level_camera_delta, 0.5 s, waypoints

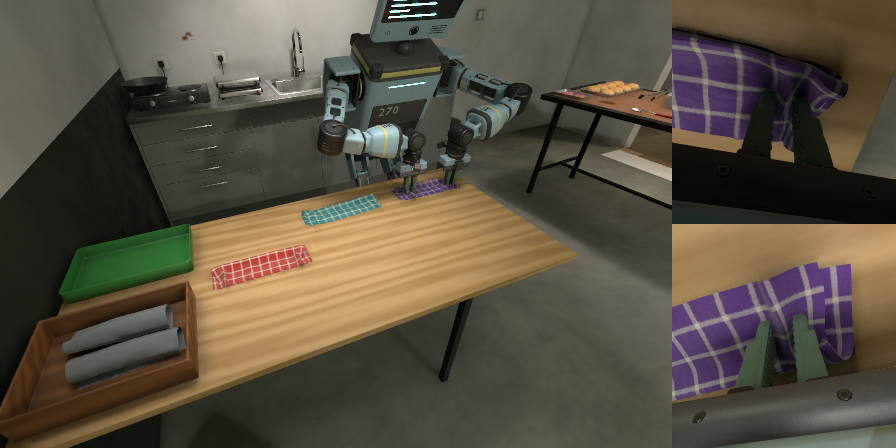R 271 665 1129, 2 100 -6, -96 0 -27, 17. L 448 665 1188, -1 100 6, 96 0 28, 17. Base. Camera 681, -2 59 81, 100 4 0

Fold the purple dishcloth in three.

R490502498501500500520 L509502503500500500520 B500500500
